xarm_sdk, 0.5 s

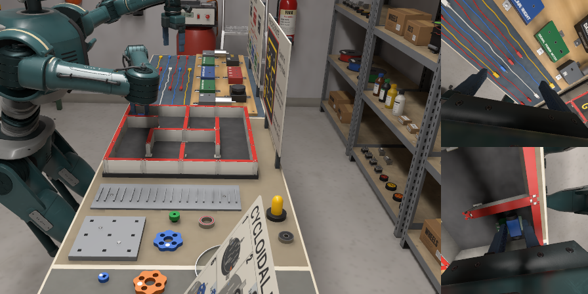R 299 76 883, 0 0 -100, -100 1 0, 32. L 386 438 1037, 0 0 -100, 57 -82 0, 110. Base. Camera 532 -1289 1448, 3 89 -45, 100 -2 3
right.set_servo_cartesian([298.9, 75.8, 882.8, -179.7, 0.1, -90.3])
right.set_gripper_position(249)
left.set_servo_cartesian([386.3, 438.0, 1037.4, -179.8, 0.0, 35.1])
left.set_gripper_position(850)
base.move(0.0, 0.0, 0.0)

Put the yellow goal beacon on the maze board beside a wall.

right.set_servo_cartesian([298.9, 75.9, 897.7, -179.7, 0.2, -90.3])
right.set_gripper_position(240)
left.set_servo_cartesian([386.4, 437.8, 1037.5, -179.8, 0.0, 35.1])
